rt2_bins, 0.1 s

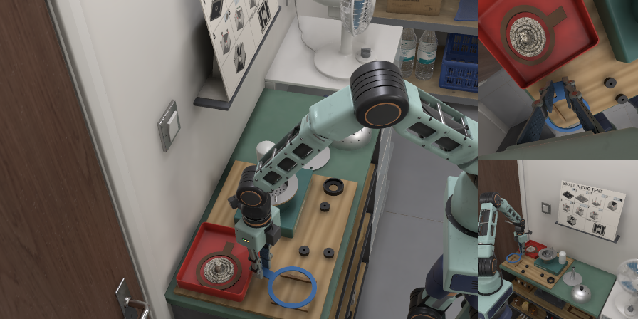R 507 114 919, 0 0 -100, -39 -92 0, 21. Base. Camera 257 1007 2188, 21 -68 -70, -97 -22 -8

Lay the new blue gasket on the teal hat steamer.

0 124 116 139 128 128 85 255 128 128 128
